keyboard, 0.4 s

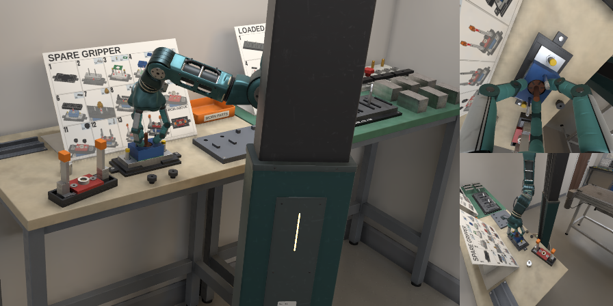R -169 743 1651, 0 100 0, 60 0 -80, 36, tips 0 -27 152, 22 13 152, -23 13 152. Base. Camera 821, 3 42 91, 100 -8 0

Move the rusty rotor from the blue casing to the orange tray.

> x23 thumb 0 -6 4 index 8 4 5 middle -8 3 5
